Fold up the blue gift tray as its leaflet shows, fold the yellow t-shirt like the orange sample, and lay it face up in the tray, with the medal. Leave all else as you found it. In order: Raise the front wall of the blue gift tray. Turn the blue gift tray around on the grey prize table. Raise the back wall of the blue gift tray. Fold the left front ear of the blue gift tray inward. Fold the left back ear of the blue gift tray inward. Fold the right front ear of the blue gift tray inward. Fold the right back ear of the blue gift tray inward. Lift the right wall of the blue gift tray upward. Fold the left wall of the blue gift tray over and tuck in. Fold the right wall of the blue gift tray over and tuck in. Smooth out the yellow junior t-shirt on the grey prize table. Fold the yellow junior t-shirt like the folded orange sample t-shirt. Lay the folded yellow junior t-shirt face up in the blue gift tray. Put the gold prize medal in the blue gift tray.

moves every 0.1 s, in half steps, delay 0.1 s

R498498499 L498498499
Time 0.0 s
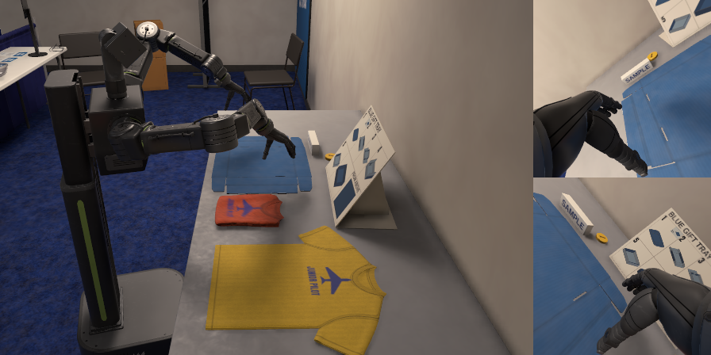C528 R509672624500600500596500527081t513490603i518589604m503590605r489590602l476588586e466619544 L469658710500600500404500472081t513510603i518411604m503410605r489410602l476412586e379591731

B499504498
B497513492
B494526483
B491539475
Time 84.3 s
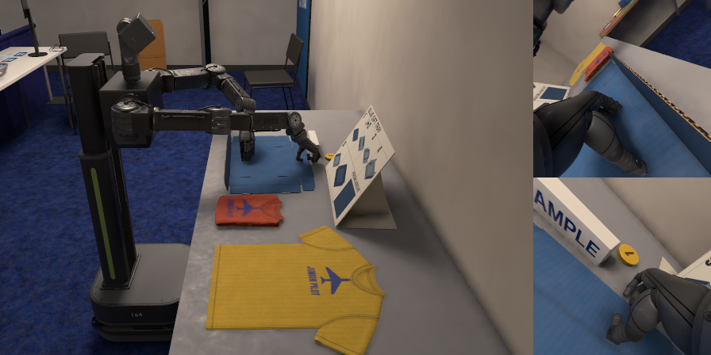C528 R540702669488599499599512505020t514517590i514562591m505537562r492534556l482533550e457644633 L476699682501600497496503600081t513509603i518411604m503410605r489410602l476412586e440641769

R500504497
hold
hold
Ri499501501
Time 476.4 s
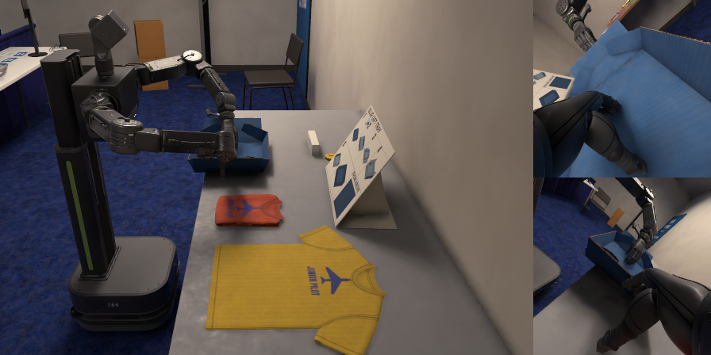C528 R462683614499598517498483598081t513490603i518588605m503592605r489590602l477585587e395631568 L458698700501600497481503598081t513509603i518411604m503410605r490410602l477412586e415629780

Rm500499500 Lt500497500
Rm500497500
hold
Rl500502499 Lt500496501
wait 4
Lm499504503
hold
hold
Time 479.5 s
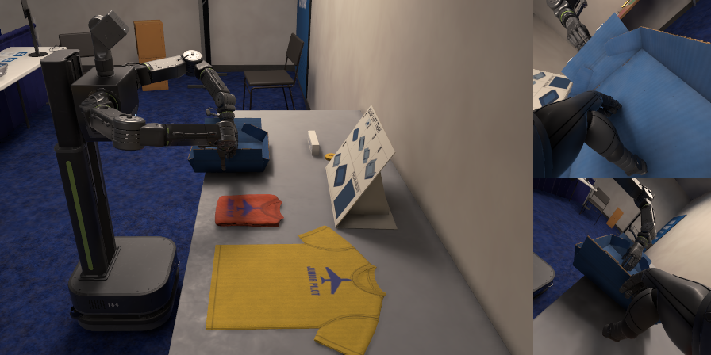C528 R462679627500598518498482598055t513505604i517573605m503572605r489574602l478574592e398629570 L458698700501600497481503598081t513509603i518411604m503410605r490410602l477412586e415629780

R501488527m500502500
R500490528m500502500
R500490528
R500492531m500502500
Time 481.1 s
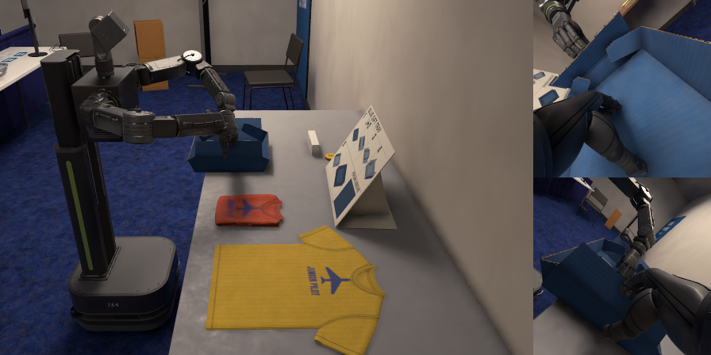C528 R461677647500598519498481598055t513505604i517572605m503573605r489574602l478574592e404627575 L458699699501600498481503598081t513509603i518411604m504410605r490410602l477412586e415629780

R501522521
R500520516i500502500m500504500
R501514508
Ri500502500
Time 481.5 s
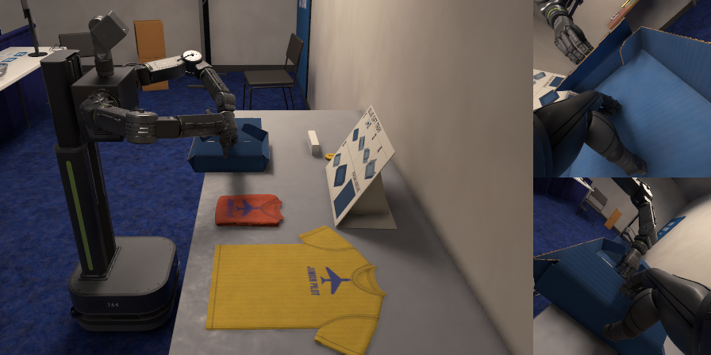C528 R461679650500598520498480598056t513505604i517573605m503575605r489574602l478574592e405628576 L458698700501600497481503598081t513509603i518411604m503410605r490410602l477412586e415629780

hold
Rm500501501
Ri501502500
Rm500500501 Lm499504502
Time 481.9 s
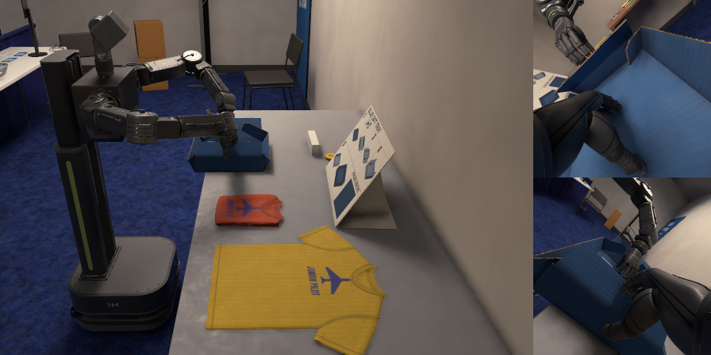C528 R461679650500598520498480598057t513505604i517574605m503576605r489574602l478574592e406628577 L458698700501600497481503598081t513509603i518411604m503410605r490410602l477412586e415629780

hold
Rm500499500
Ri500501500
hold
Rm500499500
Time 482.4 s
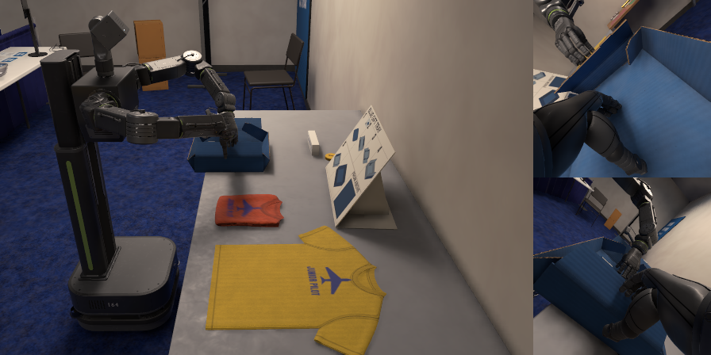C528 R461679650500598520498480598057t513505604i518574605m503575605r489574602l478574592e406628577 L458698700501600497481503598081t513509603i518411604m503410605r490410602l477412586e415629780

hold
Lm499504501
hold
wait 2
Lt500497500
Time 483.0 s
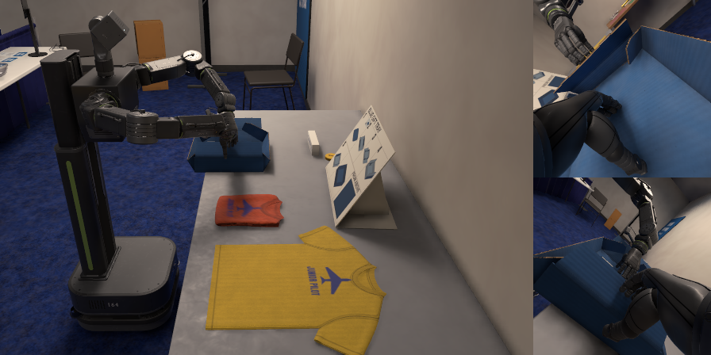C528 R461679650500598520498480598056t513505604i518574605m503574605r489574602l478574592e406628577 L458699699501600498481502598081t513509603i518411604m503410604r490410602l477412586e415629780

hold
Lm500504503
Ri500500501
hold
Lt500497501
hold
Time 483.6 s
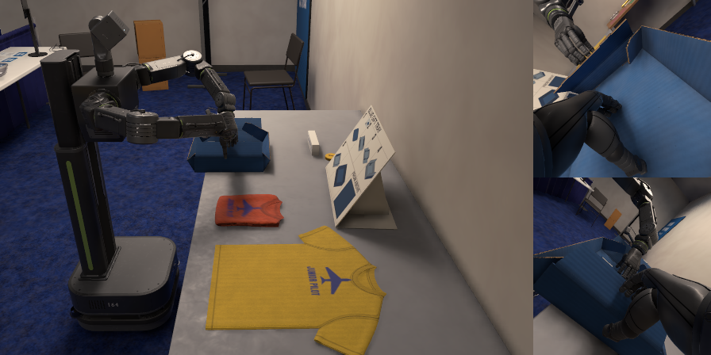C528 R461679650500598520498480598056t513505604i518574606m503574605r489574602l478574592e406628577 L458699700501600497481503598081t513509602i518411604m504410605r490410602l477412586e415629780

Ri500500499 Lm499505503
hold
hold
hold
R502512501500500500500
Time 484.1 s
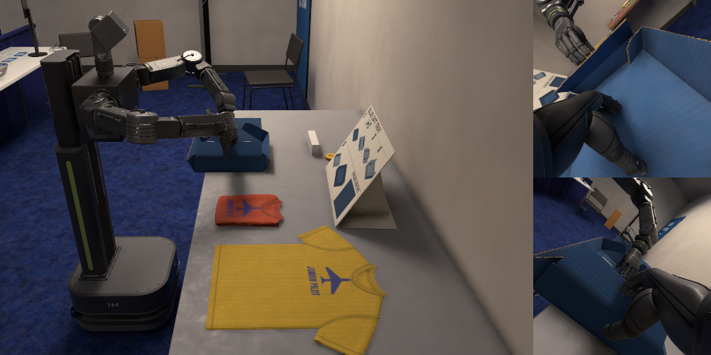C528 R461679650500598520498480598056t513505604i518573605m503574605r489574602l478574592e406628577 L458698700501600497481503598081t513509603i518411604m503410606r490410602l477412586e415629780

R502518504
R501526506 Lm499505502
R501528506
R502530504499500502500
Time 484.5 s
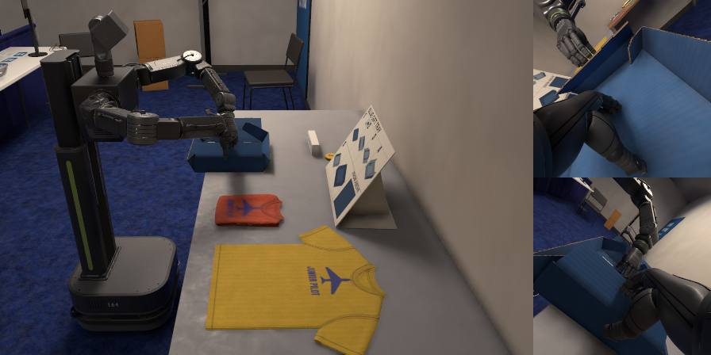C528 R461681651500598520498480598057t513505604i518574605m503574605r489574602l478574592e406629577 L458698700501600497481503598081t513509603i518411604m503410606r490410602l477412586e415629780

R503528503i500497501
R502522501
Ri500497501 Lm500505501
Rm500498501
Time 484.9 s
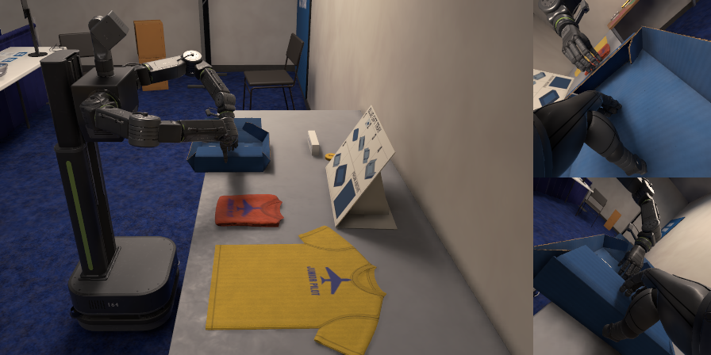C528 R461684652500598521498479598058t513505604i518575605m504575605r489574602l478574592e407631577 L458698700501600497481503598081t513509603i518411604m503410605r490410602l477412586e415629780

hold
Ri500496500m499497501
hold
Rm499496501
Ri500497500 Lt501497501m500505503
L499522502
hold
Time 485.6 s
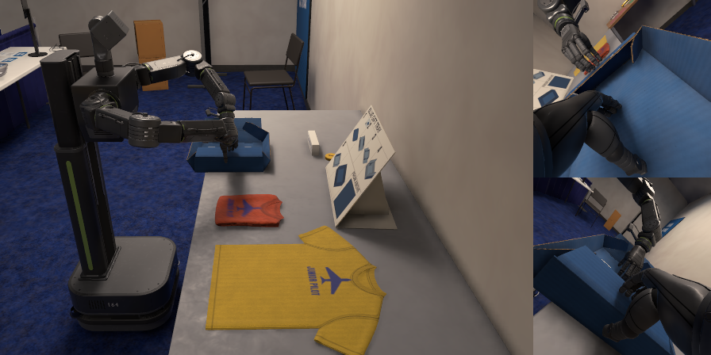C528 R461684652500598521498479598056t513505604i518572606m503575605r489574602l478574592e407631577 L458699700501600498481503598081t513509603i518411604m503410605r490410602l477412586e415629780

Lt501497500
Ri500499500m500495501
Rm500495500
Ri500500499
hold
Ri500501500
hold
Ri500501501m500495501
Ri500501500
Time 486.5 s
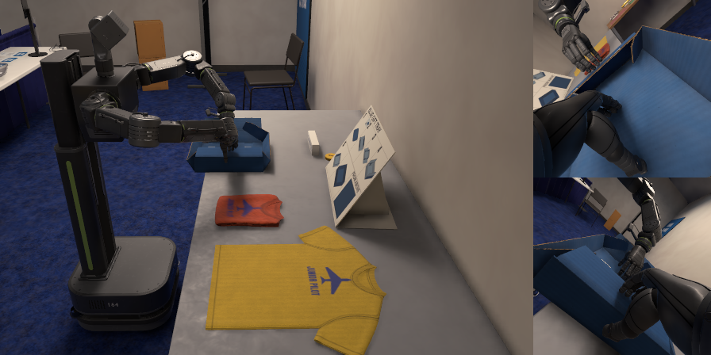C528 R461684652500598521498479598056t513505604i518572605m503575605r489574602l478574592e407631577 L458699700501600498481503598081t513509602i518411604m504410605r490410602l477412586e415629780

Lt500498500m499506502
Ri500502500m500494501
Ri500501500
Lm499506503
Rm499494500
hold
hold
Rm500494500
Lm500507503
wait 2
Rm500493500
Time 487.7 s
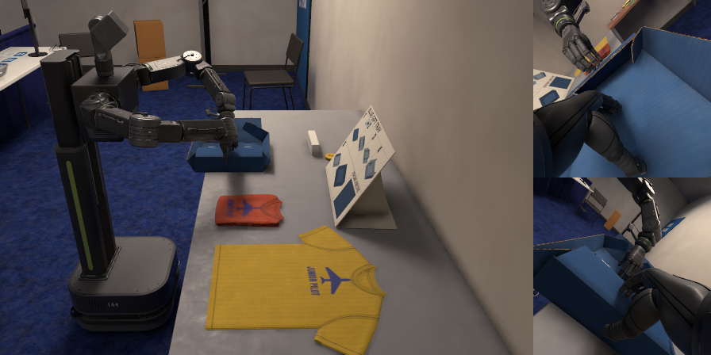C528 R461684652500598521498479598056t513505604i518574605m503574605r489574602l478574592e407631577 L458699700501600497481503598081t513509602i518411604m503410606r490410602l477412586e415629780

hold
Lm500507502
hold
Rm500494501
Ri500499500
Lm499507502
hold
hold
hold
Lt501497501
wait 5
Lm500507503
hold
hold
Rm500495500
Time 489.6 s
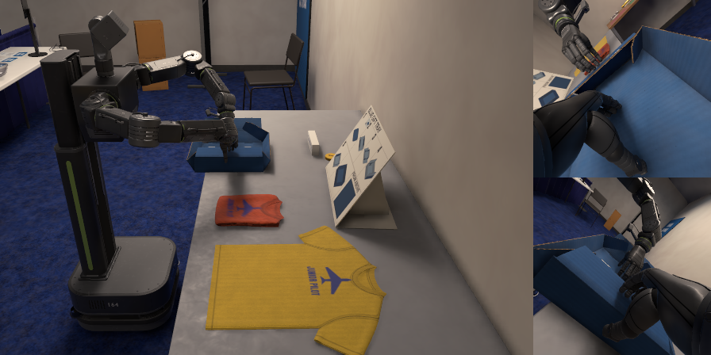C528 R461684652500598521498479598056t513505604i518573605m503573605r489574602l478574592e407631577 L458699700501600497481503598081t513509602i518411604m503410605r490410602l477412586e415629780

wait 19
Rm500496501
hold
R502508494
R503506490e502494501
R503502487e498494499 Lm499508502
R503500484e497492497
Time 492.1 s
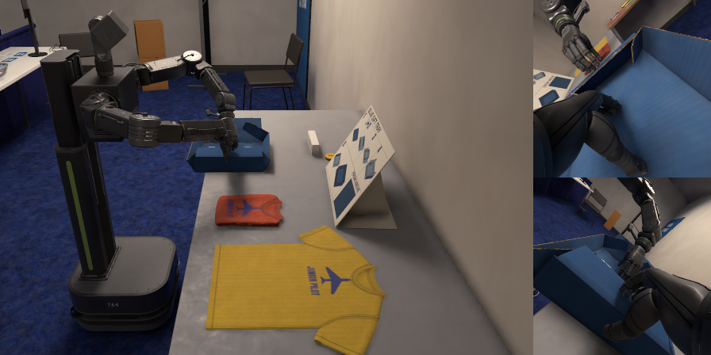C528 R461684652500598521498479598056t513505604i518573605m504575606r489574602l478574592e407631577 L458699700501600497481503598081t513509602i518411604m503410605r490410602l477412586e415629780

R503500481
R503500481m500495500
R501502483
R501502483m500499499
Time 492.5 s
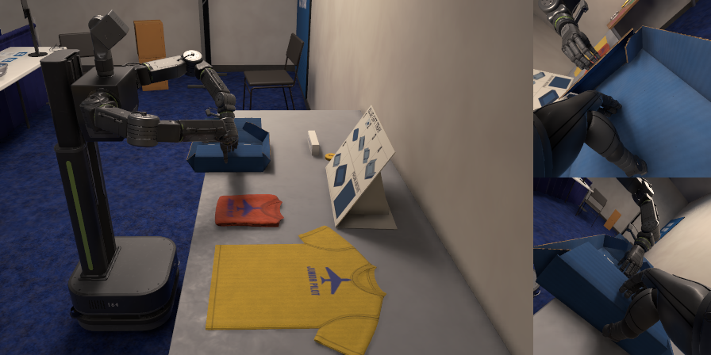C528 R462683648500598521498479598055t513505604i518574605m503570606r489574602l478574592e406630576 L458699699501600498481503598081t513510602i518411604m503410605r490410602l477412586e415629780

R501502483m500503499 Lm499507503
R501500483m500504500
R501500483
R501500483m500502500
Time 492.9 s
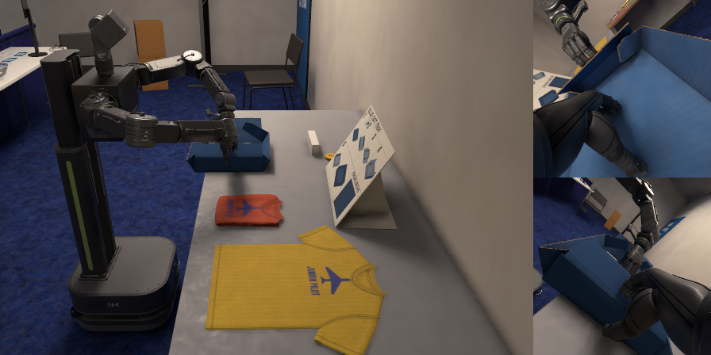C528 R462683646499598521498479598056t513505604i518574605m503572605r489574602l478574592e404630575 L458699699501600497481503598081t513510602i518411604m503410605r490410602l477412586e415629780

R501500483
R500498484i500499500 Lt501497500
R500498484
R500496484
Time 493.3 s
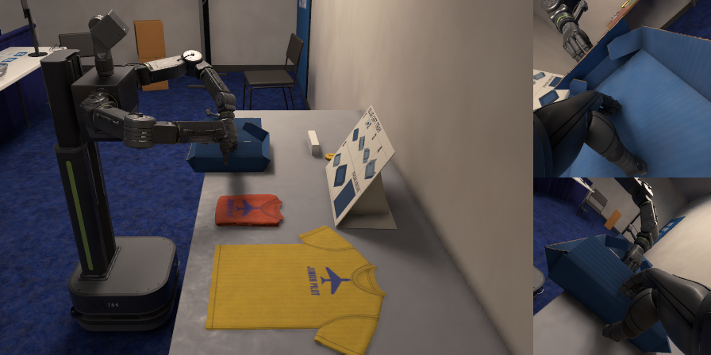C528 R462682643499598520498480598056t513505604i518573605m503574605r489574602l478574592e404630574 L458699699501600497481503598081t513510602i518411604m503410605r490410602l477412586e415629780

R500496487
Ri500501500
hold
hold
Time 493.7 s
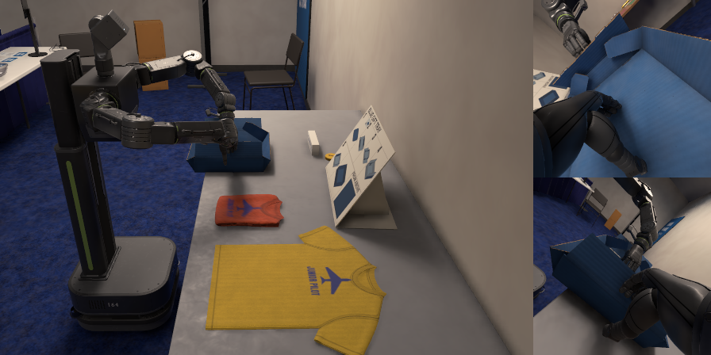C528 R462682641499598520498480598055t513505604i518573605m503573605r489574602l478574592e402630573 L458699699501600497481503598081t513509602i518411604m503411605r490410602l477412586e415629780

hold
Rm500501500
hold
Rm500502500
Rm500502501
hold
hold
Lm500506503
Rm500502500
hold
Lm499506503
hold
Rm500502499
hold
hold
Lm499506502
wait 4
Rm500502501
hold
Lm499505502
hold
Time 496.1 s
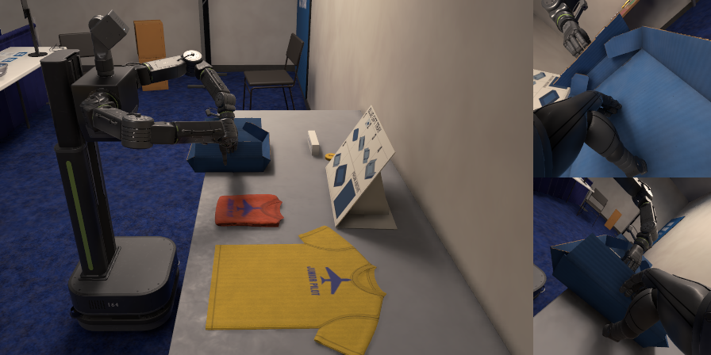C528 R462682641499598520498480598056t513505604i518573605m503574606r489574602l478574592e402630573 L458699699501600497481503598081t513509602i518411604m503410605r490410602l477412586e415629780

Rm499501500
hold
hold
Rm500501500
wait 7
Rm501500500
hold
hold
hold
R501504483503498500500t499506500i500494500m500495500r500494500l499496500
R503506466506498499500t499511500i500489500m500489500r500489500l499491500
R501508452508500499500t500510500i500495500m500497500r500494500l499496499
R501508449508500499500t502523496i500488499m500494499r500494500l500496498e483508486
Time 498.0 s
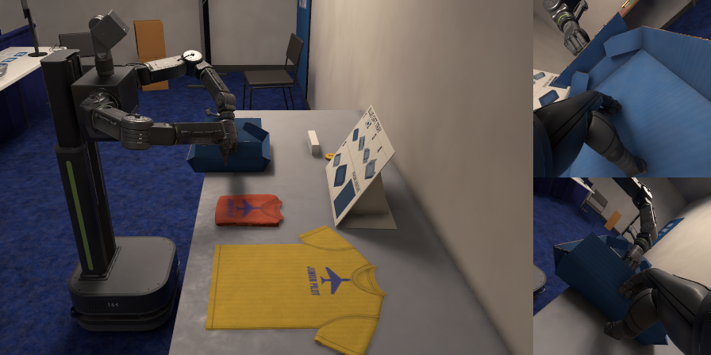C528 R462682639499598521498479598046t512510605i518568605m504569605r489569602l477569593e402631573 L458699699501600497481503598081t513509602i518411604m503410605r490410602l477412586e415629780

R502508447510500500500t504535488i500481496m500490497
R502506447510500500500t503533487i499480495m500487497l500498500
R502504447513500500500t498485503i500506501m500500501 Lm499505503
R502498450517500501500
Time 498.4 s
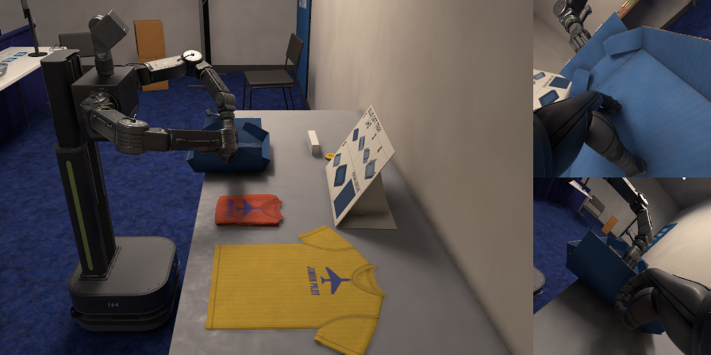C528 R462683629500596528498472596000t515543596i517550602m504556603r489563602l477565592e398634569 L458699699501600497481503598081t513509602i518411604m503410605r490410602l477412586e415629780

R501490454523500501500t498475507
R501482462528500500500
R501470477530500501500
R501462493530500501500e493522496
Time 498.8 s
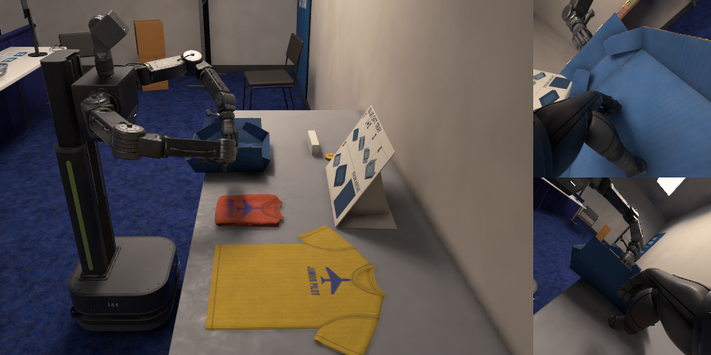C528 R462681621499591541498459591033t512517604i518562605m504562605r489563602l477565592e395637568 L458699700501600497481503598081t513509602i518411604m503410605r490410602l477412586e415629780

R501458506527500502500e494524498
R501460514526500500500e496528499
R501466524523500501500e497522500
R500472534523500501500e500526503
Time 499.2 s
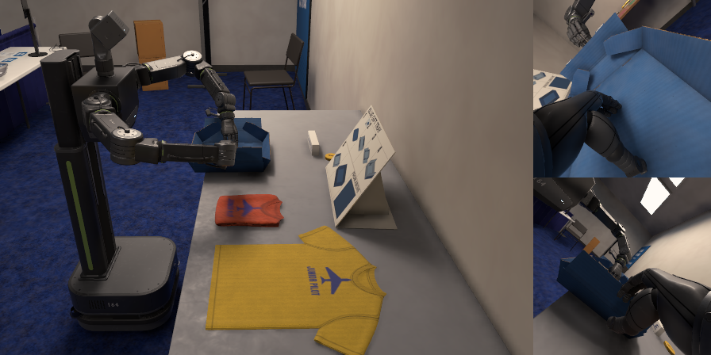C528 R462673623499583556498444583033t512516604i518562605m504562605r489563602l477565592e394641567 L458698699501600497481503598081t513509602i518411604m503410605r490410602l477412586e415629780

R500478541520500501500e502526504
R500480541520500501500e502522504
R500486528e500516503 Lm498504502
hold
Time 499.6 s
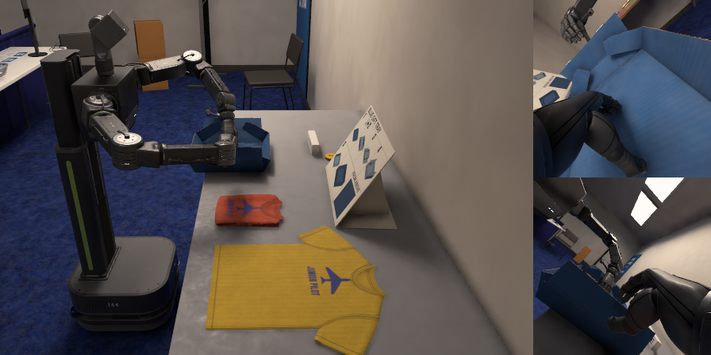C528 R462669630499576565498435576033t512516604i518562605m504562605r489563602l477565592e395645568 L458698700501600497481503598081t513509602i518411604m503410605r490410602l477412586e415629780

R502498504503500500500
hold
hold
hold
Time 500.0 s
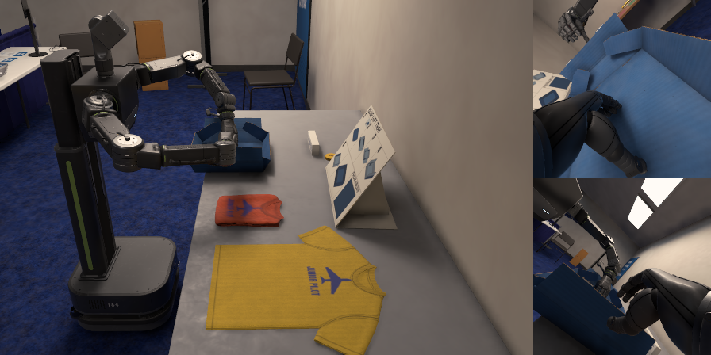C528 R462668631499575567498433575033t512516604i518562605m504562605r489563602l477565592e395645568 L458699699501600497481503598081t513509602i518411604m503410605r490410602l477412586e415629780

R500500500
hold
Lm499504501
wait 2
Lm499504502
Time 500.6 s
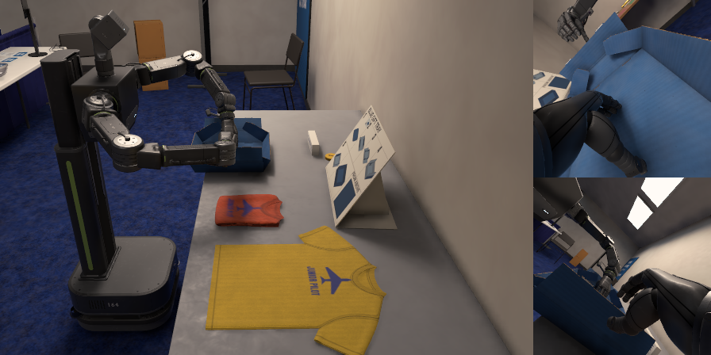C528 R462668631499574567498433574033t512516604i518562605m504562605r489563602l477565592e395645568 L458699699501600498481503598081t513509602i518411604m503410605r490410602l477412586e415629780

hold
Lm499504503
hold
hold
hold
hold
hold
hold
hold
Lm499504503
hold
hold
hold
hold
hold
hold
hold
Lm499504502
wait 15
Lm499504501
hold
hold
